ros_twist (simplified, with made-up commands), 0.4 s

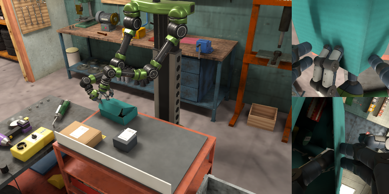R 616 -76 964, -23 95 -19, -47 7 88, 2, tips 0 -14 145, 12 6 143, -12 4 142. L 629 -74 986, -20 -18 -96, 98 -10 -18, 81, tips 0 50 146, 12 -48 146, -12 -48 146. Base. Camera 1722 1178 1968, -67 -53 -52, -60 80 -4

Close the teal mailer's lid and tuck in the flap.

right_twist: {linear: {x: 0.000, y: 0.000, z: 0.000}, angular: {x: 0.00, y: 0.00, z: 0.00}}
right_gripper: {position: 0.000}
right_thumb: {thumb_x: 0.000, thumb_y: -0.003, thumb_z: 0.003}
right_index: {index_x: 0.000, index_y: 0.000, index_z: 0.000}
right_middle: {middle_x: 0.000, middle_y: -0.004, middle_z: -0.002}
left_twist: {linear: {x: 0.002, y: -0.001, z: 0.074}, angular: {x: 0.00, y: 0.00, z: 0.00}}
left_gripper: {position: 0.078}
left_thumb: {thumb_x: 0.000, thumb_y: 0.000, thumb_z: 0.000}
left_index: {index_x: 0.000, index_y: 0.000, index_z: 0.000}
left_middle: {middle_x: 0.000, middle_y: 0.000, middle_z: 0.000}
cmd_vel: {linear: {x: 0.000, y: 0.000}, angular: {z: 0.000}}
